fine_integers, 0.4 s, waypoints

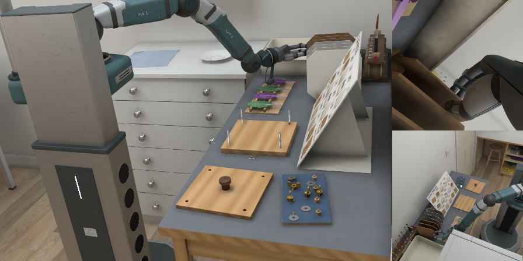R 611 -591 128, 15 -99 6, 99 15 0, 12, tips 15 33 124, 21 60 125, 4 61 125. Base. Camera -1176 -848 711, 83 35 -44, 33 -93 -12
61098,-59117,12761,10651,12284,-11213,1237,1474,3322,12404,2084,6049,12539,407,6068,12525,0,0,0

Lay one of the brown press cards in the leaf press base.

61127,-59081,12779,10575,12345,-11123,241,1537,4058,12291,2084,5464,12428,407,5605,12473,-1,0,-2
